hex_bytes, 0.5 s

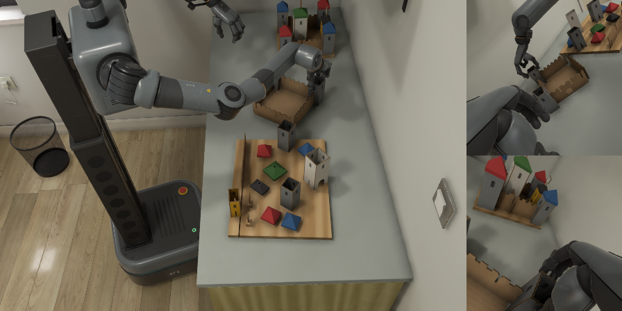R 220 1131 1275, -1 100 1, 58 -1 81, 53, tips 17 12 124, 27 81 125, 6 81 125, -13 42 59. L -105 1041 1468, 1 100 0, -86 0 51, 45, tips 17 -16 123, 26 -78 124, 6 -78 124, -15 -78 121. Base. Camera 1232, -6 77 64, 100 8 0

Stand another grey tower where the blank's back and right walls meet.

8097E17668008008006207FF8018017FC8078018008138008037F2845800800800800800800867800800800800800800800800800800800800800800800
